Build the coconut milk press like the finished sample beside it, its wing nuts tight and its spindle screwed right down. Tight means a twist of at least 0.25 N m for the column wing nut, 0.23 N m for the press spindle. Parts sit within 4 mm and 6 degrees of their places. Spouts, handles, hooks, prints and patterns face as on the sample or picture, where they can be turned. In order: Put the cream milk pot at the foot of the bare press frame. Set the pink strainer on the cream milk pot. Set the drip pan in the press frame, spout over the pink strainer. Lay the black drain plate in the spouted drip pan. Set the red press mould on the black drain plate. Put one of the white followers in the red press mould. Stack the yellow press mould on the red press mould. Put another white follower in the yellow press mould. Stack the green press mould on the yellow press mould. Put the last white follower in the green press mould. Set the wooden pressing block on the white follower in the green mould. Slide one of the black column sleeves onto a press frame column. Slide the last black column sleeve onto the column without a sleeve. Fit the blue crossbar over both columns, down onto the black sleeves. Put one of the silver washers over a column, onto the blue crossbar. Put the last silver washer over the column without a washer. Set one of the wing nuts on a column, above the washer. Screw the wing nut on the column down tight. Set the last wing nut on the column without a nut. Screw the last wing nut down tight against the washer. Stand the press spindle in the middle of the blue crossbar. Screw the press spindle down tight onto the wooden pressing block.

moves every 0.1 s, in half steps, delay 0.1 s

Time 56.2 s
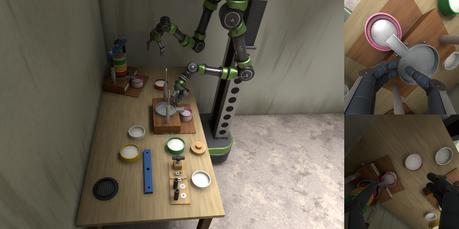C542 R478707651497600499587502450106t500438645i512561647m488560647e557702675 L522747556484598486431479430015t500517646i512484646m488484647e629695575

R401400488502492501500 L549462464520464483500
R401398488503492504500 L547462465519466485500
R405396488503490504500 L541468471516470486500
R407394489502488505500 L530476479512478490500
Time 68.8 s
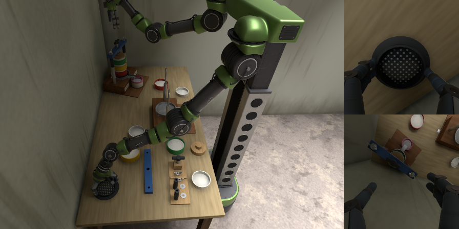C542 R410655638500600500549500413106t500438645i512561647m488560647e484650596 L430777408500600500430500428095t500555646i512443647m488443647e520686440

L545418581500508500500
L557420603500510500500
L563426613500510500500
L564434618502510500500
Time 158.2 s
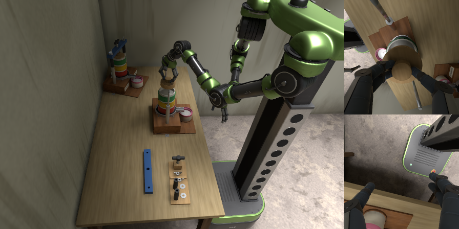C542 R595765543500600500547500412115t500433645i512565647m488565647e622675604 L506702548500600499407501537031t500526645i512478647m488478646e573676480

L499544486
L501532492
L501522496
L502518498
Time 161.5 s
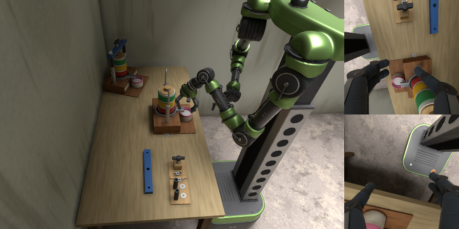C542 R595765543500600500547500412115t500433645i512565647m488565647e622675604 L532712491498600498401498513052t500535646i512466647m488466647e603703440

L486564368502470502500
L482564367502470502500
L482564367502468502500
L482562367502468502500
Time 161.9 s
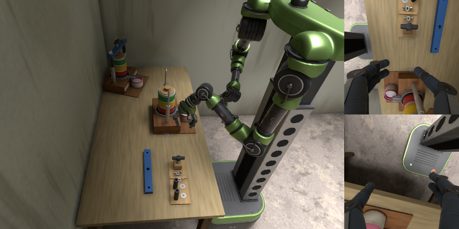C542 R595765543500600500547500412115t500433645i512565647m488565647e622675604 L529722470498600500400498497052t500535646i512466647m488466647e613705429

L482562367502468500500
L480560365500468500500
L480560365500468500500
L478558366500466500500
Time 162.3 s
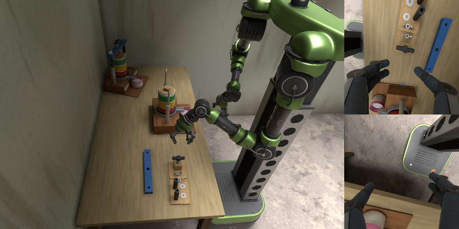C542 R595765543500600500547500412115t500433645i512565647m488565647e622675604 L526732449498600501402499479052t500535646i512466647m488466647e621705426

L480560365500466498500
L478558366498466498500
L479556372498468498500
L482546389498472498500
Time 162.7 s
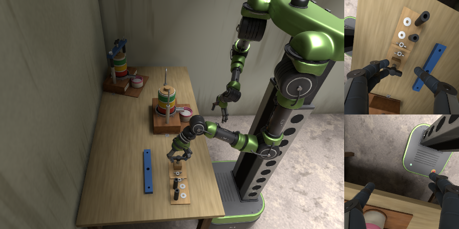C542 R595765543500600500547500412115t500433645i512565647m488565647e622675604 L523742428499600501408500462052t500535646i512466647m488466647e623705427

L487536415498478500500
L492520447
L497510472498494500500
hold
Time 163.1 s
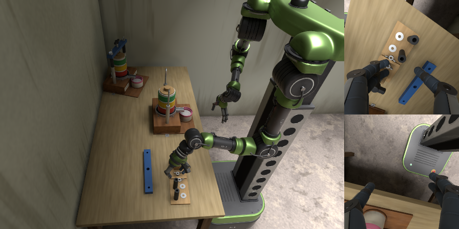C542 R595765543500600500547500412115t500433645i512565647m488565647e622675604 L520748412500600501414500450052t500535646i512466647m488466647e620705427

hold
hold
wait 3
L500500502
hold
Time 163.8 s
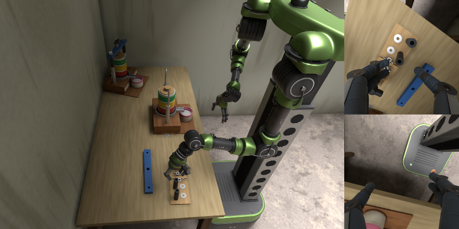C542 R595765543500600500547500412115t500433645i512565647m488565647e622675604 L520749411500600500414500449052t500535646i512466647m488466647e620705427

hold
L500498500
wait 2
L504512499t500498500i500501500m500501500
L506526501t500494498i500505499m500504499
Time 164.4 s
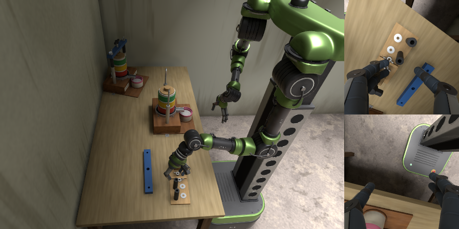C542 R595765543500600500547500412115t500433645i512565647m488565647e622675604 L520749411500600500414500449052t500535646i512466647m488466647e620705427

L508544501t500496500i500504500m500503500
L508554501t500495499i500504499m500503499
L506554501t500490498i500508499m500508499
L504548499t500498500i500502500m500501500
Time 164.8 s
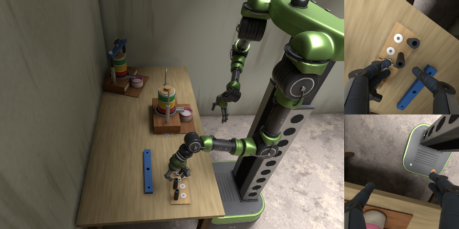C542 R595765543500600500547500412115t500433645i512565647m488565647e622675604 L520754412500600500414500449044t500530645i512470646m488469646e621705427

L502538500t500502501i500499501m500500501
L502528500
L502518500
hold
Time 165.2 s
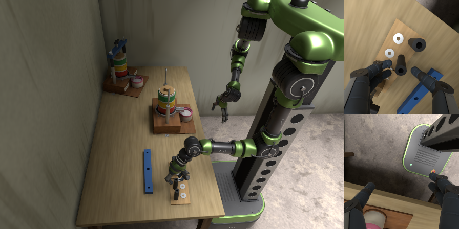C542 R595765543500600500547500412115t500433645i512565647m488565647e622675604 L521761412500600500414500449040t500529645i512472647m488471646e622705427

Lt500501500
hold
hold
Lt500495500i500506500m500505500
hold
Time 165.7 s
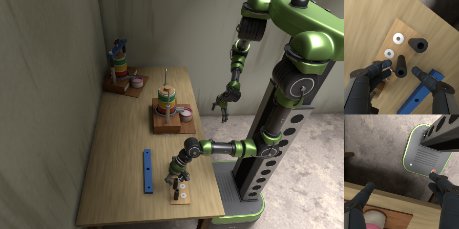C542 R595765543500600500547500412115t500433645i512565647m488565647e622675604 L521762412500600500414500449042t500530645i512471647m488471647e622705427

Lt500495500i500506500m500505500
Lt500495500i500506500m500505500
Lt500495500i500506500m500505500
Lt500495500i500506500m500505500
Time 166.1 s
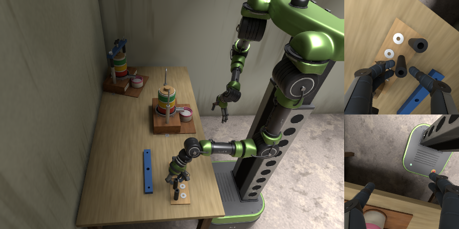C542 R595765543500600500547500412115t500433645i512565647m488565647e622675604 L521762412500600500414500449028t500523645i512479647m488477647e622705427

Lt500495500i500506500m500505500
Lt500495500i500506500m500505500
Lt500495500i500506500m500505500
Lt500501500i500501499m500505500
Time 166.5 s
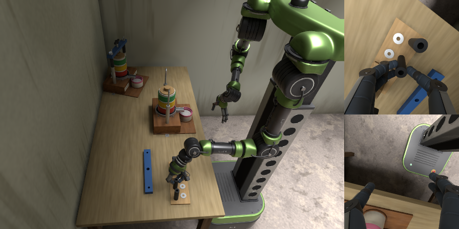C542 R595765543500600500547500412115t500433645i512565647m488565647e622675604 L521762412500600500414500449017t500518646i512485647m488483647e622705427

Lt500501500m500505500
Lt500493497i500507497m500504498
Lt500485495i500511497m500507497
Lt500485495i500511497
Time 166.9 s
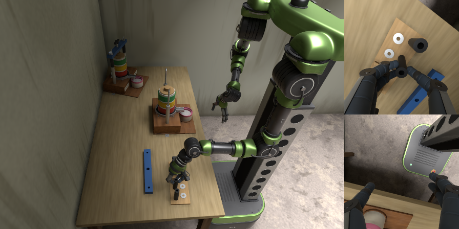C542 R595765543500600500547500412115t500433645i512565647m488565647e622675604 L521762412500600500414500449014t500518645i512487646m488486647e622705427

L500488498m500508497
L500470500t500489496i500511496
L498444511
L495416531498504500500
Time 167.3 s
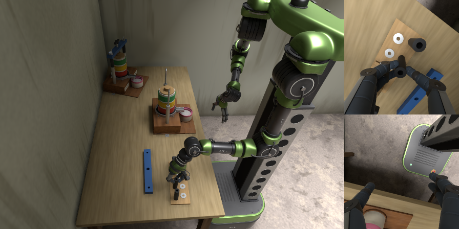C542 R595765543500600500547500412115t500433645i512565647m488565647e622675604 L521760412500600500414500449013t500516645i512486647m488485647e622705427

L490400559498508500500
L488396581498512500500
L485400598498516500500t500488495i500512495m500509496
L483406607498516500500t500487495i500513495m500511496
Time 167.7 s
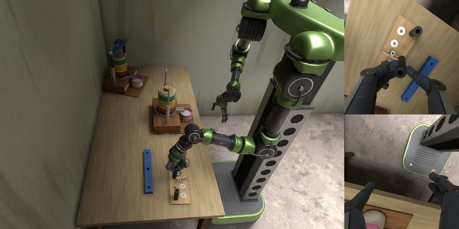C542 R595765543500600500547500412115t500433645i512565647m488565647e622675604 L519745421499600499412499453013t500516645i512486647m488485647e620705427

L483412611500518500500t500485494i500515494m500512495
L482414613500518500500t500484493
L484414613500518500500m500512495
L484414615500518500500t500487495i500513495m500510496
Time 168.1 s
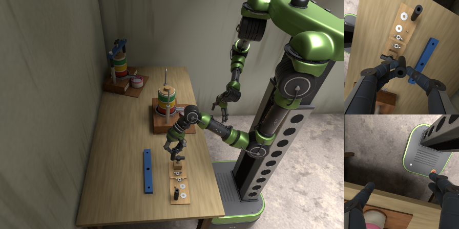C542 R595765543500600500547500412115t500433645i512565647m488565647e622675604 L516731439499600498408498462012t500515645i512487647m488486646e613705428

L484412613500516500500t500489496i500512496m500509497
L484410613500516500500t500490496i500511496m500508497
L484410613502516500500
L484410613502516500500
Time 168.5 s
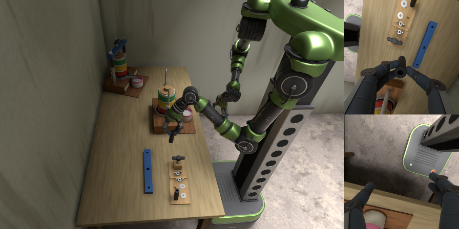C542 R595765543500600500547500412115t500433645i512565647m488565647e622675604 L513717457499600497405498470013t500516645i512487647m488485646e602704433

L485410610502516500500
L487408610502516500500
L487408608504516499500
L487408608504516499500
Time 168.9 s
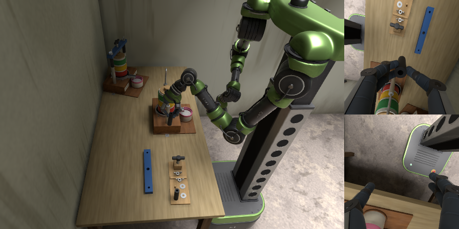C542 R595765543500600500547500412115t500433645i512565647m488565647e622675604 L510703475498600498402498479013t500516645i512487647m488485646e589699443

L487408608504516499500
L489406608502516500500
L489406608502516500500
L489406608502516500500
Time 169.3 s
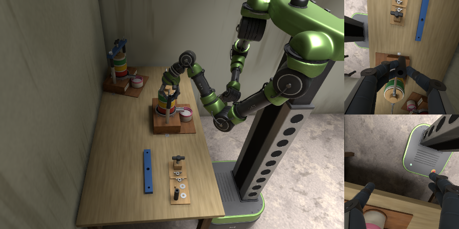C542 R595765543500600500547500412115t500433645i512565647m488565647e622675604 L508688493499600499401499488013t500516645i512487647m488485646e578692455

L492414611502516500500
L497428618502514500500
L504452611502512500500i500512495
L509480594
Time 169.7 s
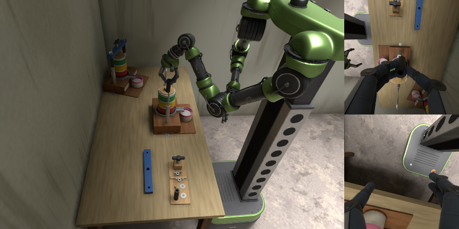C542 R595765543500600500547500412115t500433645i512565647m488565647e622675604 L506675511499600500400499496013t500516645i512487647m488485646e570681469

L509498563502504500500
L508502533
L504502511
hold
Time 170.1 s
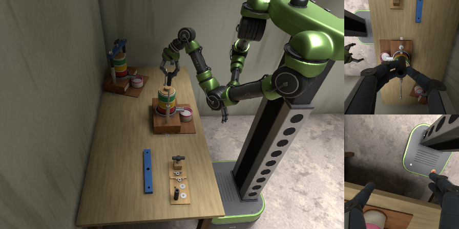C542 R595765543500600500547500412115t500433645i512565647m488565647e622675604 L507674522500600500400500498013t500516645i512487647m488486646e570676475

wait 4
L504498497
hold
hold
L503504485497500496500
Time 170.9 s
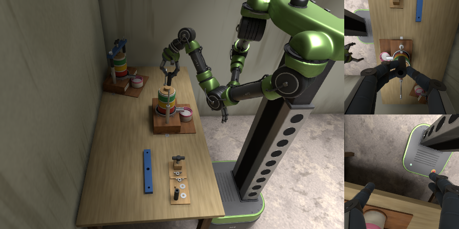C542 R595765543500600500547500412115t500433645i512565647m488565647e622675604 L507675522500600500400500498013t500516645i512487647m488486646e570676476

L504512475495500495500
L503520471495500493500
L504524477
L503524485
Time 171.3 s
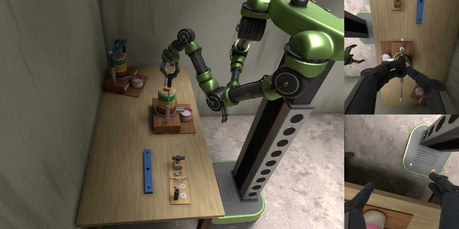C542 R595765543500600500547500412115t500433645i512565647m488565647e622675604 L507676519502600499400502498013t500516645i512487647m488486646e570677474

L503520493
L502516498
L502514498
L502510498
